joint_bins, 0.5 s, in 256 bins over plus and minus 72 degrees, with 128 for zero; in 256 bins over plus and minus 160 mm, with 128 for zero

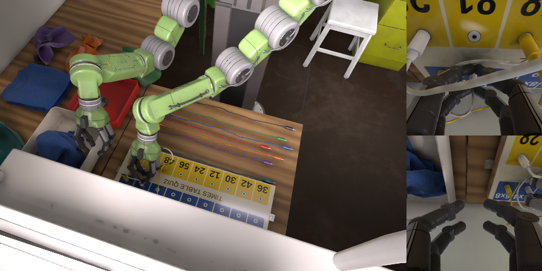R joints 17 16 30 80 148 123 28, 643 -323 162, 47 5 -88, -11 99 0, 26, tips 18 -21 147, 18 21 147, -18 21 146, -18 -21 147. L joints -39 46 3 49 136 86 106, 660 -170 70, 52 -1 -85, 0 100 -1, 0, tips 18 6 147, 18 -6 147, -18 -11 147, -18 7 147. Torso joints 664. Base. Camera 911 99 942, -46 -13 -88, -30 95 2

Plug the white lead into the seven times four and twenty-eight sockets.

128 126 129 129 127 129 127 52 128 128 128 128 128 128 128 128 128 128 128 128 128 128 128 128 128 129 128 49 128 143 129 128 113 130 128 113 129 128 144 129 128 128 128 128
